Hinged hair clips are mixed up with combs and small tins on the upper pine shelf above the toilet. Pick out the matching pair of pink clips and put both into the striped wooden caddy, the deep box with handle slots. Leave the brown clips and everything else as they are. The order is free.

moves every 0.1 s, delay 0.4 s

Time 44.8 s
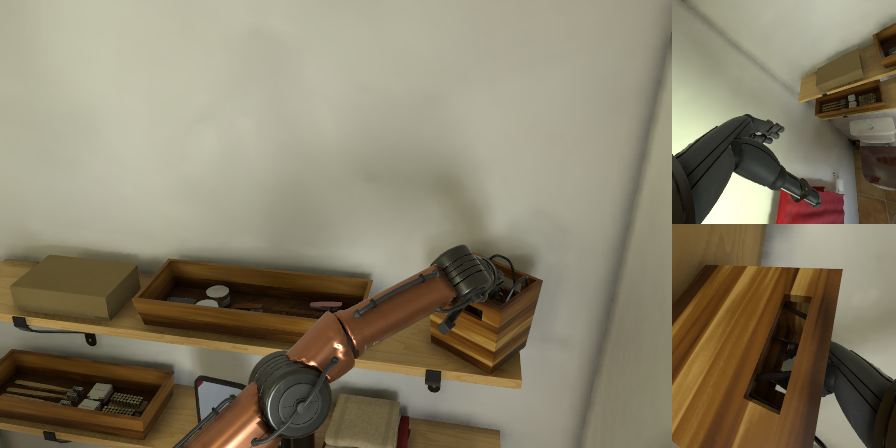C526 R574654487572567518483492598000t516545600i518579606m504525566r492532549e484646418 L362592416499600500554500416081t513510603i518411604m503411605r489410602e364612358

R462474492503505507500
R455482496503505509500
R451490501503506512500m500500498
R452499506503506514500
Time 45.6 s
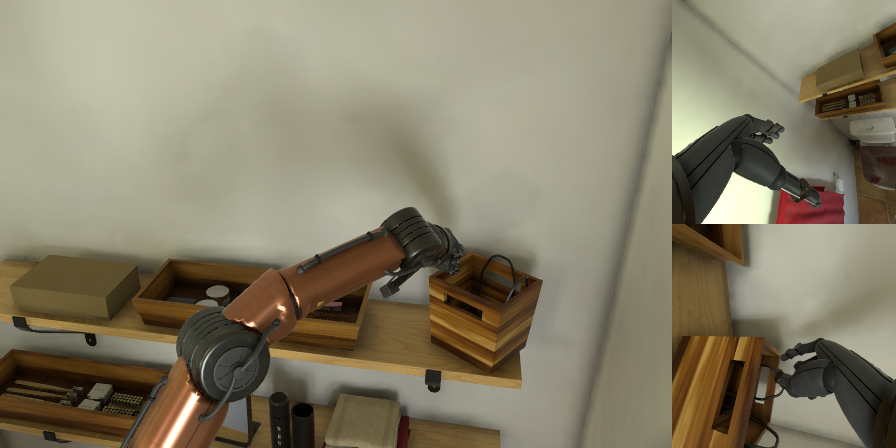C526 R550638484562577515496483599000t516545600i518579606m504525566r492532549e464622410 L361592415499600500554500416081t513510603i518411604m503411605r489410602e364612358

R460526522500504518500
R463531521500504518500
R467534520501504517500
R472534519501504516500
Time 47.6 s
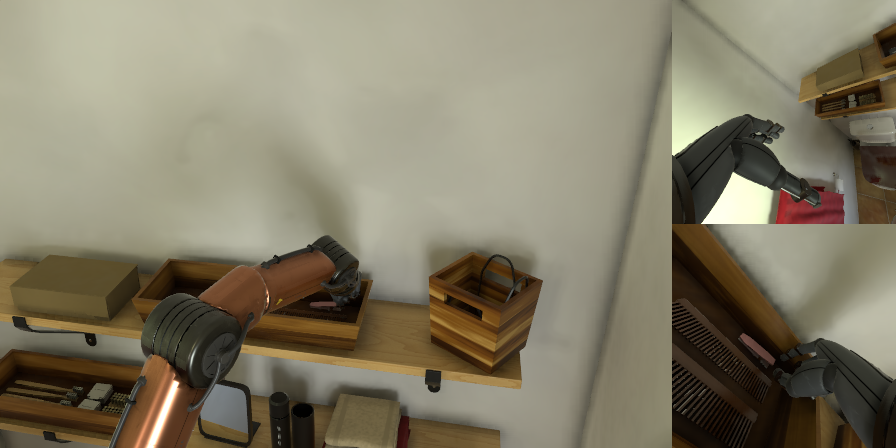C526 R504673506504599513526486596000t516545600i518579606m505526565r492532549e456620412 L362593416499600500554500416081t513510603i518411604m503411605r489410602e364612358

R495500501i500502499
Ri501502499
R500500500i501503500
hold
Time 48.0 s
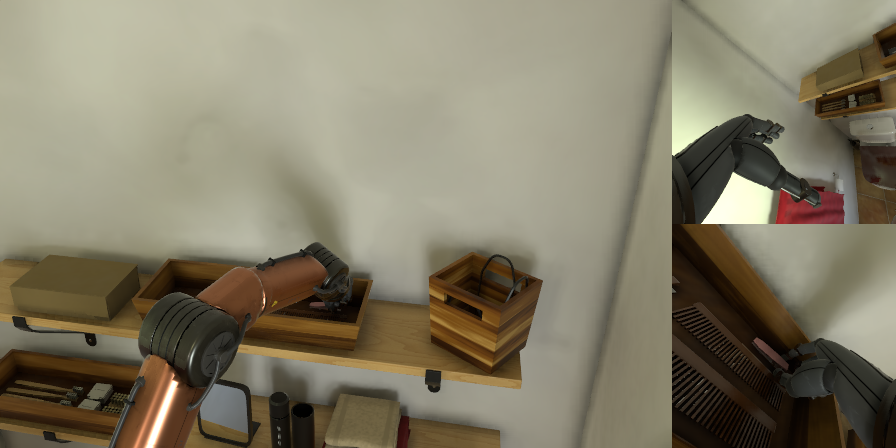C526 R500675507504599513526486596000t516545600i517578606m505526565r492532549e455619412 L362593415499600500554500416081t513510603i518411604m503411605r489410602e364612358

Rt500505497i500498500
Ri500494501
Rm500500497
hold
hold
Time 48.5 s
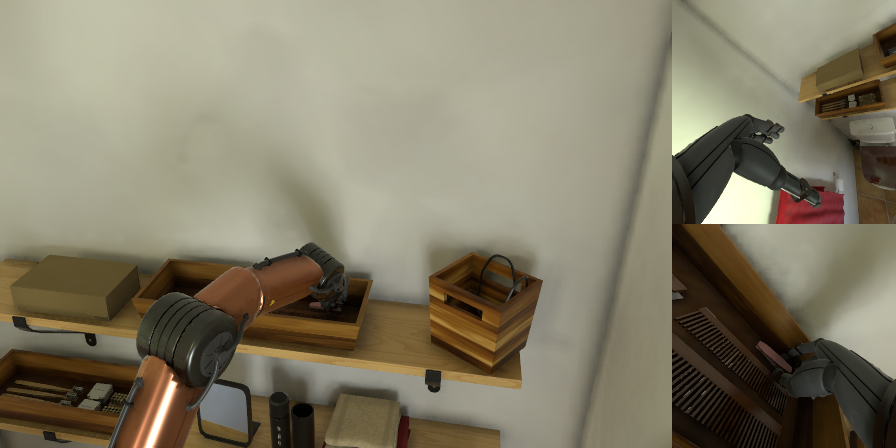C526 R499675508504599513526486596000t516545600i518579605m505526565r492532549e455619412 L362593415499600500554500416081t513510603i518411604m503411605r489410602e364612358

Rt499504498i500497500
Rt498504497i500496500
Rt498504497m500500497
Rt498505496i500496500
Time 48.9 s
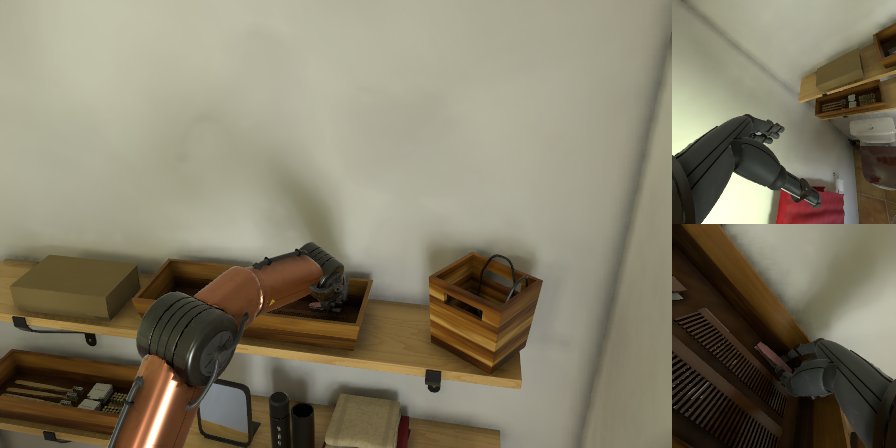C526 R499676508504599513526486596000t517549598i518574606m504526565r492532549e455619412 L362593416499600500554500416081t513510603i518411604m503411605r489410602e364612358

hold
Rt499505497
hold
hold
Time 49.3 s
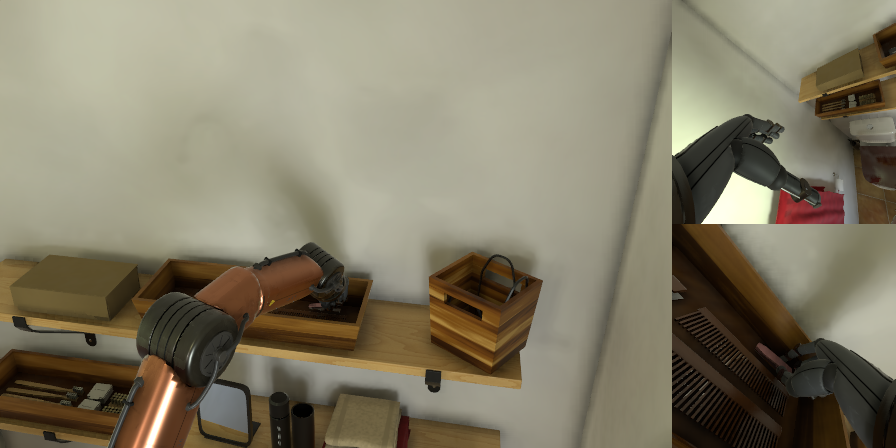C526 R499676508504599513526486596000t516550597i518573606m504527564r492532549e455619412 L362593415499600500554500416081t513510603i518411604m503411605r489410602e364612358

R500494499
R502487498
R507478495500500498500
R512471492500500496500
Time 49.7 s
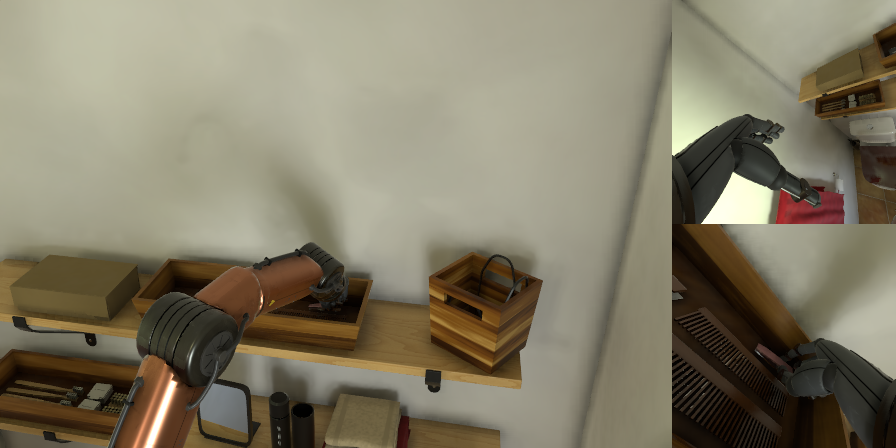C526 R499676508504599513526486596000t515551596i518573606m504527564r492532549e455619412 L362593415499600500554500416081t513510603i518411604m503411605r489410602e364612358

R520466490501499493500
R527463488501498491500
R532463486501498489500
R535465485500497488500
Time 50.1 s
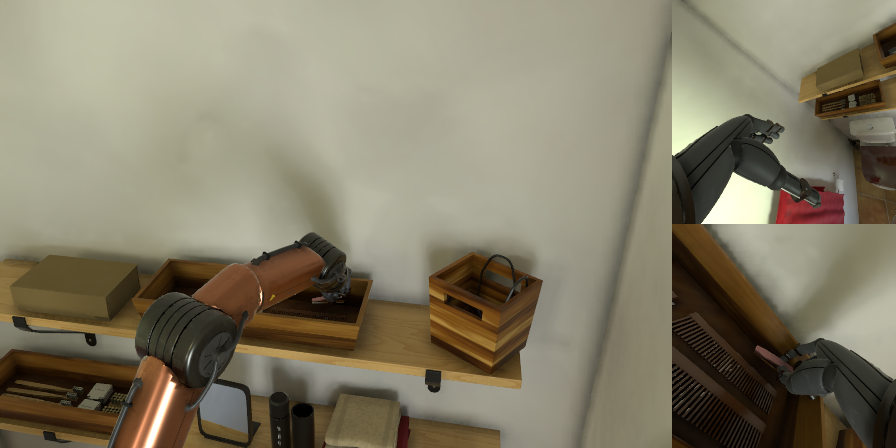C526 R501669507506599513526486596000t515551596i518574606m504527564r492532549e455619411 L362593416499600500554500416081t513510603i518411604m503411605r489410602e364612358

R537467485500497487500
R539469484501498486500
R539471484501498486500
R540471483500497486500
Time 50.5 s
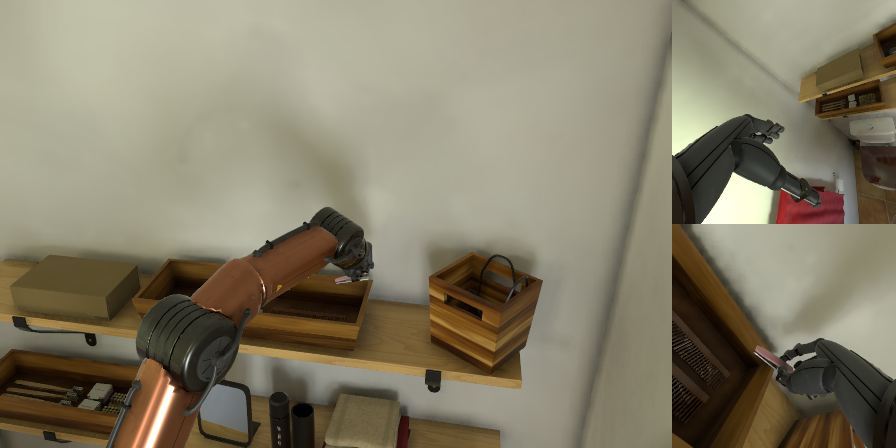C526 R513653501519597515521481596000t515551596i518574606m504527564r492532549e456618408 L362593415499600500554500416081t513510603i518411604m503411605r489410602e364612358

R541475483500496485500
R544480482500496484500
R545487482499496484500
R546493482498496484500
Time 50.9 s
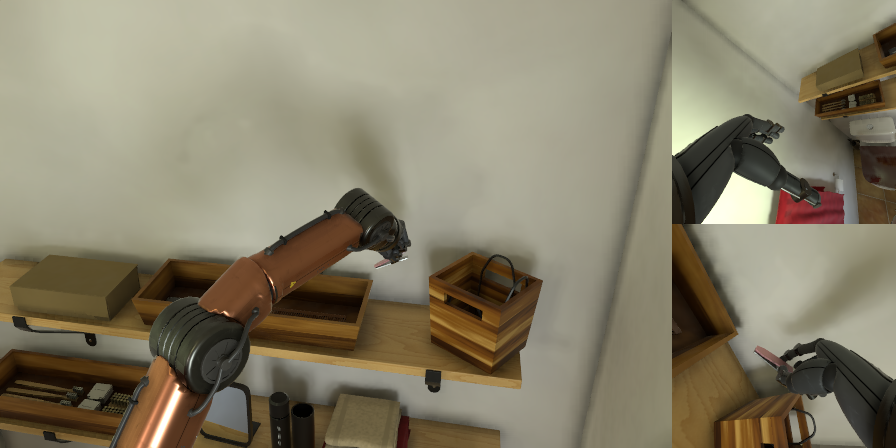C526 R530640494538591516513478597000t515551596i518574606m504527564r492532549e459620410 L362593416499600500554500416081t513510603i518411604m503411605r489410602e364612358

R543502483496496485500
R539508485496496487500
R527509490497496491500
R516507494498497495500
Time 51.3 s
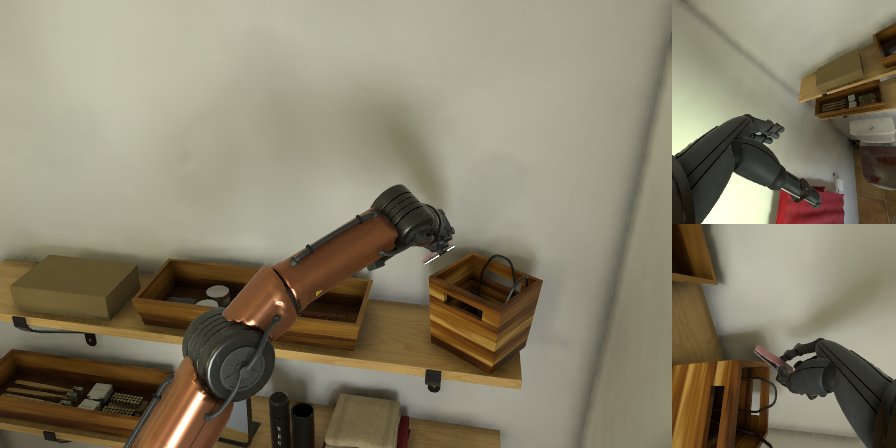C526 R550632486557580518501478598000t515551596i518574606m504527564r492532549e466626413 L362593416499600500554500416081t513510603i518411604m503411605r489410602e364612358

R506503498499499498500
R501501500
hold
hold
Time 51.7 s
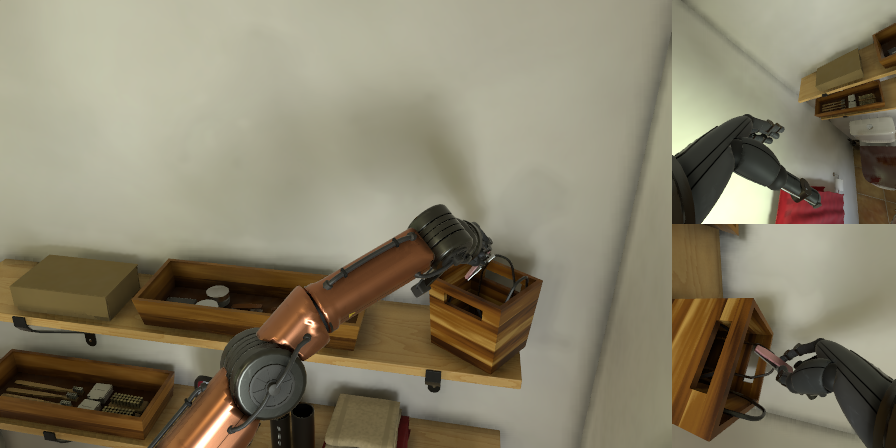C526 R565635480568571517492484598000t515551596i518574606m504527563r492532549e476634413 L362593415499600500554500416081t513510603i518411604m503411605r489410602e364612358

R503505502499499499500
R506512505499498498500
R509520509499497497500
R511525512498496497500
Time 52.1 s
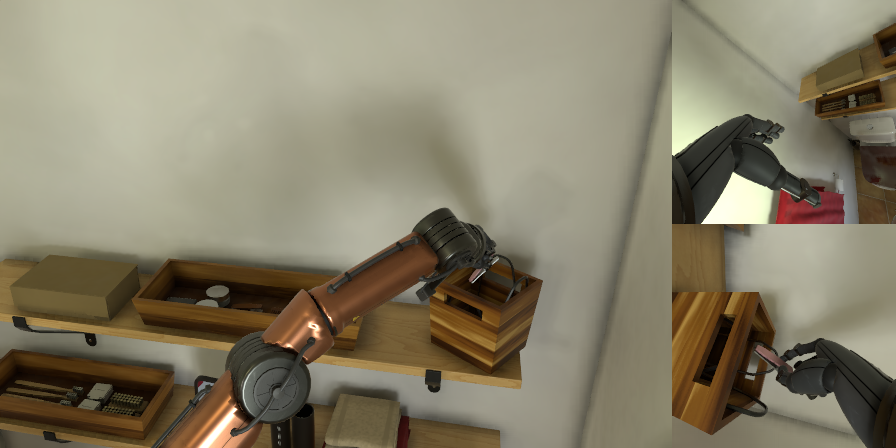C526 R566635480569570517491484598000t515551596i518574606m504527564r492532549e478635414 L361593416499600500554500416081t513510603i518411604m503411605r489410602e364612358

R512528512498496497500
R511529512498495497500
R508523509498496497500
R505515505498498498500
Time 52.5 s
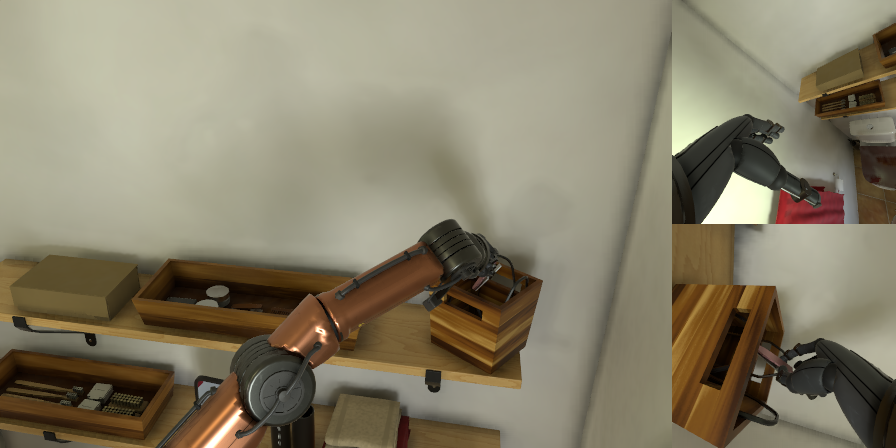C526 R569642483570569518488486598000t515551596i518574606m504527563r492532549e479637415 L362593415499600500554500416081t513510603i518411604m503411605r489410602e364612358

R501507503
R499502501500499500500
hold
R500500499
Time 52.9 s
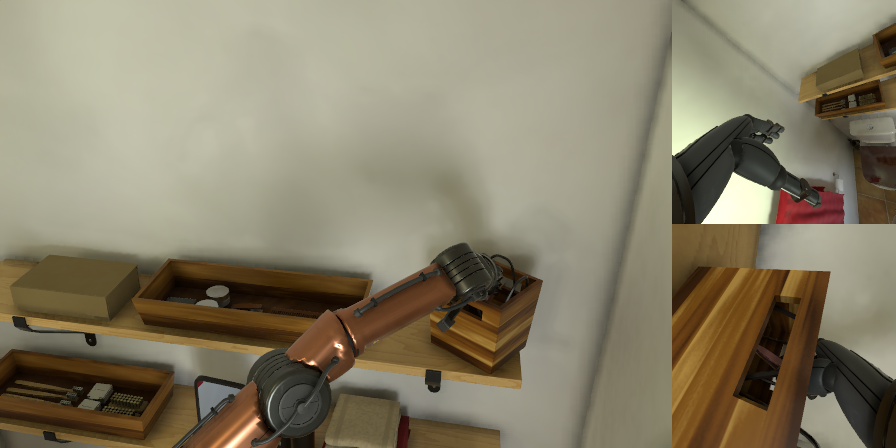C526 R574653488572566520481490598000t515551596i518574606m504527563r492532549e484645417 L362593416499600500554500416081t513510603i518411604m503411605r489410602e364612358

Rt495492505i500504500m500500498
Rt494489505i500506499m500500497
Rt494488505i500506499
Rt497493502
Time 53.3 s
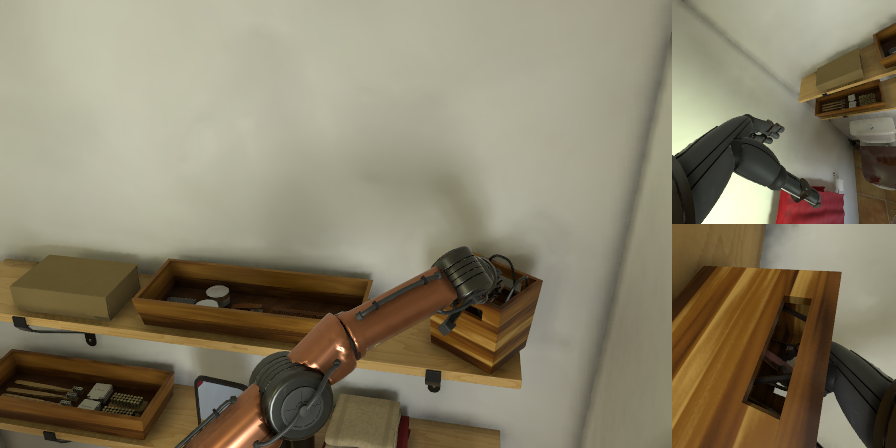C526 R573654488572566521480491598000t515551596i518574606m504527563r492532549e485646417 L361593415499600500554500416081t513510603i518411604m503411605r489410602e364612358

Rt501500500i500501500
Rt503504498i499499500m501501498
Rt503505498
hold
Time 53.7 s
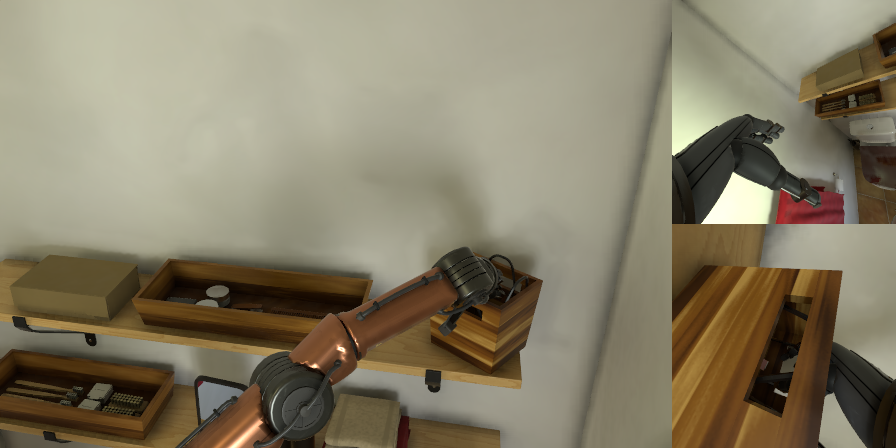C526 R574654488572566521480491598000t511541601i518579605m504527562r492532549e485646417 L362593416499600500554500416081t513510603i518411604m503411605r489410602e364612358

Rt501503499m501501498
hold
hold
R498494498500501501500m500501498
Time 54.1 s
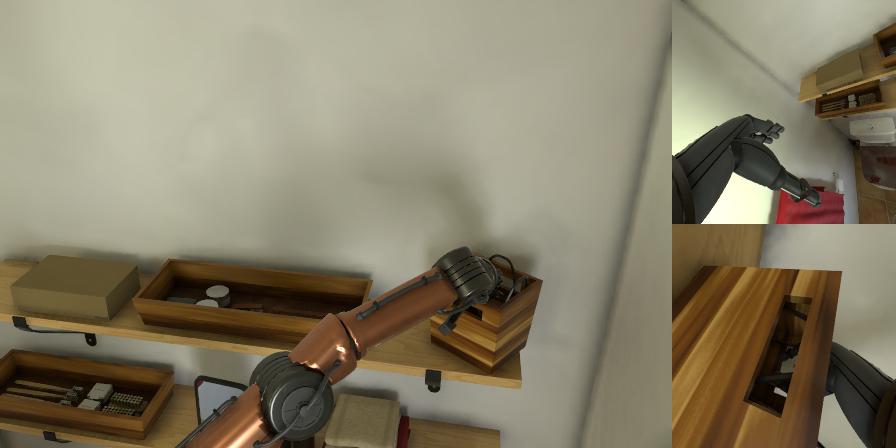C526 R574654488572566521480491598000t515543600i517579605m504528560r492532549e485646417 L362593416499600500554500416081t513510603i518411604m503411605r489410602e364612358

R495487495
R491478490501502502500
R486469486502503503500m500501498
R481462482503503505500
R477460480504503505500m500501498
R476471479505503504500m500501498
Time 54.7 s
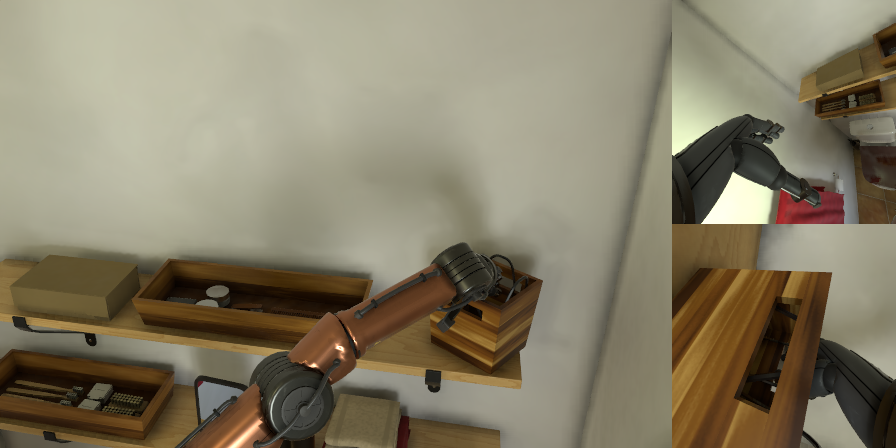C526 R573652487571567520481491598000t515545600i517579605m505530558r492532549e485645417 L362593416499600500554500416081t513510603i518411604m503411605r489410602e364612358

R474483479505502503500
R471490478505501503500
R466495475505502502500m500501499
R462500471506503502500m500501499
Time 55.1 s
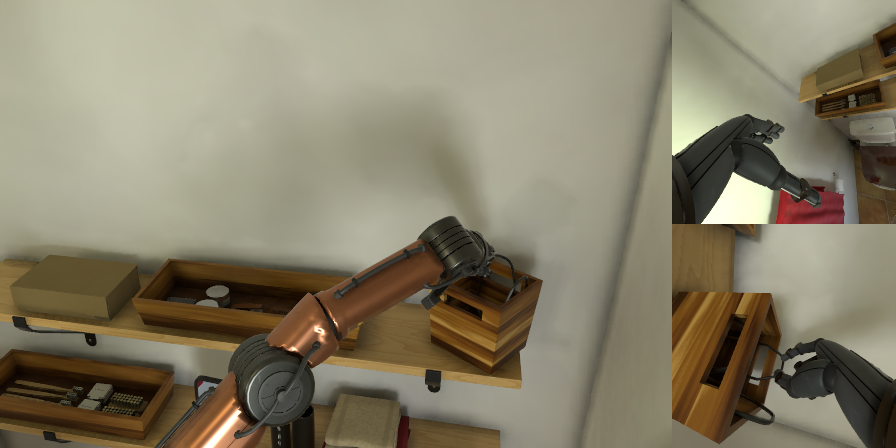C526 R565637480568570520486485598000t515545599i517579605m505531557r492532549e478634413 L362593415499600500554500416081t513510603i518411604m503411605r489410602e364612358

R458501468505502503500m500501499
R458499468503502504500m500501499
R468493475500500508500
R480486482498498511500
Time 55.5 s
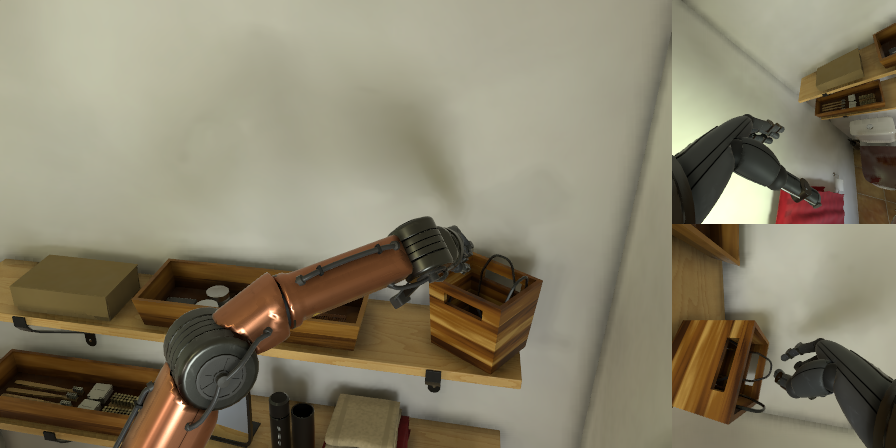C526 R553631471567571524490477597000t515545599i517579605m505532555r492532549e461617400 L362593416499600500554500416081t513510603i518411604m503411605r489410602e364612358

R493487491497498510500
R501491498497498507500
R502496500498499504500
hold
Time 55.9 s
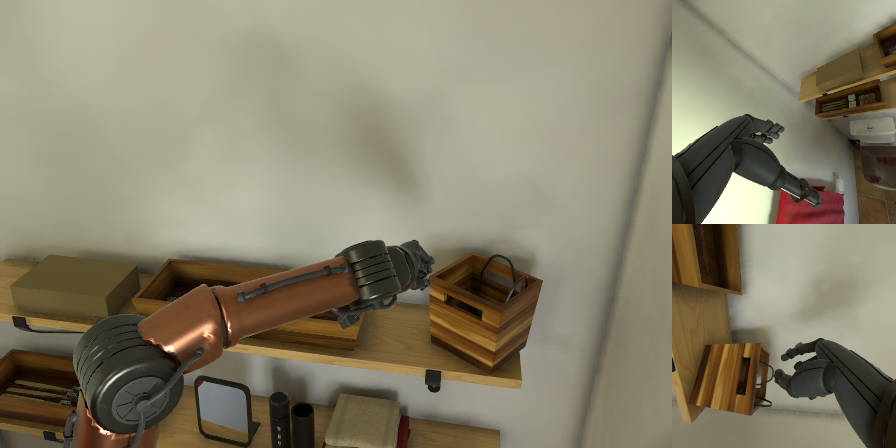C526 R535630459563573527494471595000t515545599i517579605m505534554r492532549e445609383 L361593415499600500554500416081t513510603i518411604m503411605r489410602e364612358

R499499499t500501500
hold
hold
hold
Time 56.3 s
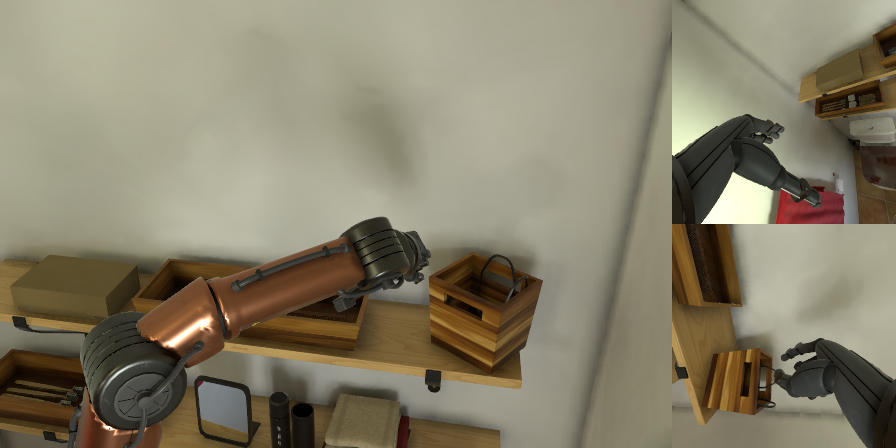C526 R533626457554580525494474596000t515545599i517579605m505534554r492532549e447609385 L362593416499600500554500416081t513510603i518411604m503411605r489410602e364612358

R501500501
R501500501
hold
Rt500499500
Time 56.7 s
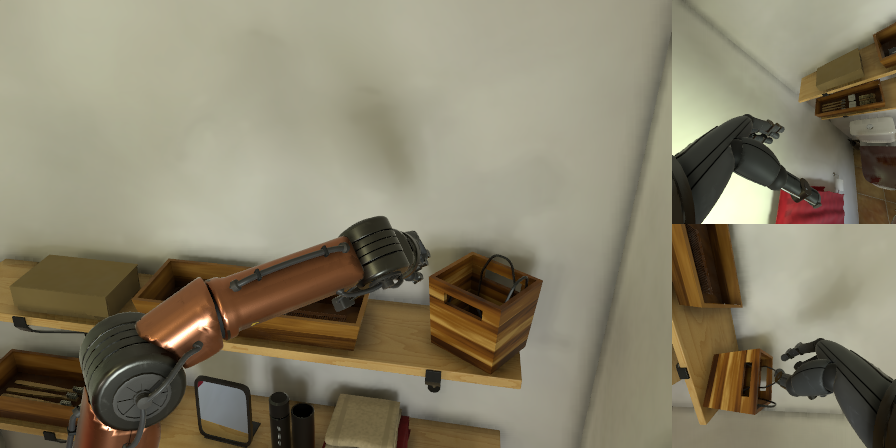C526 R533626456554580525494473596000t515546599i517579605m505534554r492532549e447609385 L361593415499600500554500416081t513510603i518411604m503411605r489410602e364612358

hold
Rt500498500
Rt500499500
hold
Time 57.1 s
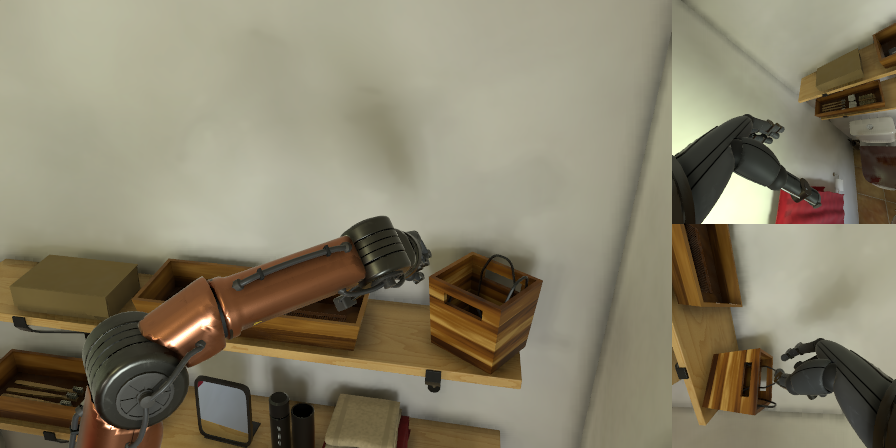C526 R534626457554581525494474596000t515546599i517579605m505534554r492532549e447610385 L362593416499600500554500416081t513510603i518411604m503411605r489410602e364612358

hold
Rt500501499
Rt501502499
Rt500501500
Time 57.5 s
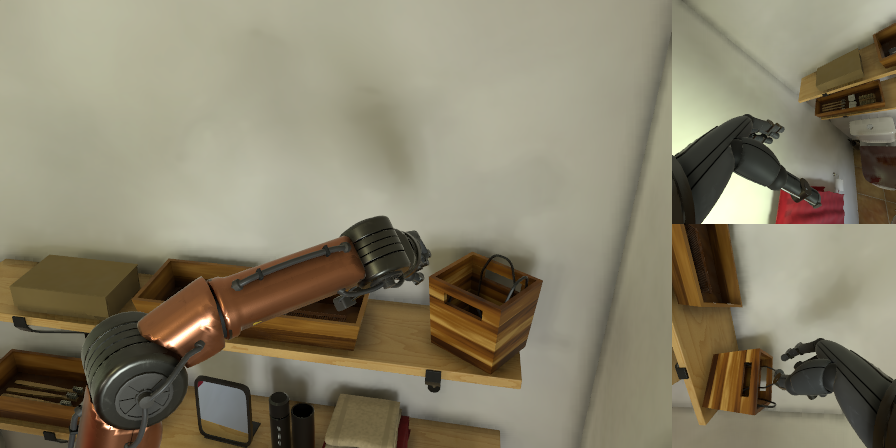C526 R533626457554581525494474596000t515545599i517579605m505534554r492532549e447610385 L362593415499600500554500416081t513510603i518411604m503411605r489410602e364612358

hold
hold
hold
hold
